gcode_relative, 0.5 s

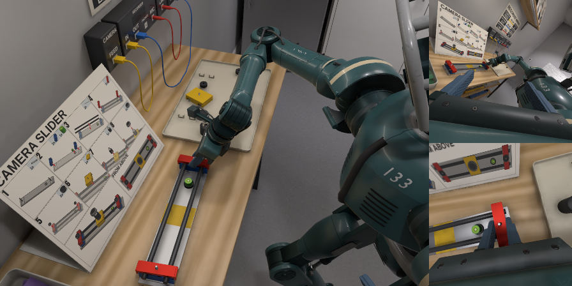R 432 -272 49, 46 -18 -87, -38 -92 -1, 23. L 307 244 307, 19 -97 -12, -88 -22 42, 110. Base. Camera 482 395 792, -11 -69 -71, -99 15 0

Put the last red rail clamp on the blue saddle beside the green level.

T1 G91 G1 X1.7 Y5.7 Z3.1 A0.2 B0.3 C1.3 S0.0
M100 (base) -0.2 -0.1 0.0
